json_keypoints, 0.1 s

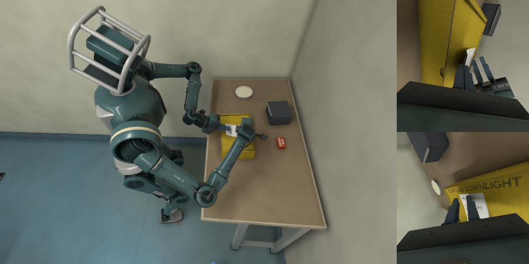R 535 -69 101, 28 64 -71, -28 -65 -70, 18. L 445 -50 95, 85 -18 -50, 49 -10 86, 0. Base. Camera 225 -693 965, 7 60 -79, 98 -20 -7
{"right": {"points": [500.8, -146.3, 186.7, 540.1, -56.5, 114.9, 529.6, -81.4, 88.1]}, "left": {"points": [343.9, -28.6, 155.6, 450.4, -51.1, 104.0, 440.5, -49.2, 86.7]}, "base": [0.0, 0.0, 0.000]}

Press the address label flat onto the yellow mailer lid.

{"right": {"points": [500.6, -144.1, 174.6, 540.1, -54.3, 102.9, 529.6, -79.1, 76.1]}, "left": {"points": [343.2, -28.6, 155.7, 452.5, -51.7, 109.1, 436.7, -48.5, 81.4]}, "base": [-0.2, 0.0, 0.000]}
